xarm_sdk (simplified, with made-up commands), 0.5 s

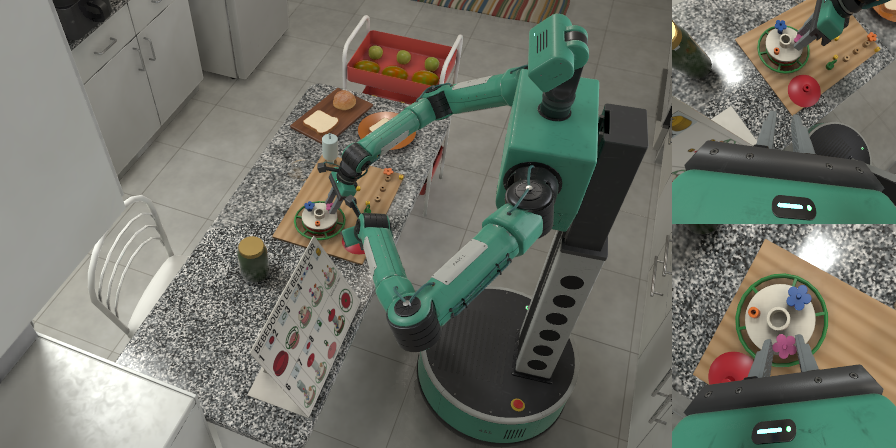R 644 -28 78, 35 22 -91, 55 -84 1, 33. L 510 182 200, 35 -45 -82, -79 -62 1, 22. Base. Camera 212 1365 1647, 19 -63 -75, -96 -27 -1
right.set_servo_cartesian([643.5, -27.8, 77.8, 179.5, -24.2, 33.4])
right.set_gripper_position(255)
left.set_servo_cartesian([509.8, 182.3, 200.4, 179.5, -34.7, -51.7])
left.set_gripper_position(173)
base.move(0.0, 0.0, 0.0)

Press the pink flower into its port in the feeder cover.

right.set_servo_cartesian([643.7, -28.3, 72.5, 179.5, -24.2, 33.4])
right.set_gripper_position(226)
left.set_servo_cartesian([509.8, 182.2, 200.5, 179.5, -34.7, -51.7])
base.move(0.0, 0.1, 0.0)
